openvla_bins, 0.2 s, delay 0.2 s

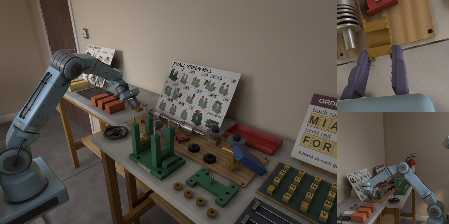R -189 -25 1131, 51 85 -14, -74 36 -57, 31. Base. Camera 1369, -1 -91 -42

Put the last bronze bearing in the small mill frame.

133 118 110 161 163 121 0 128 128 128
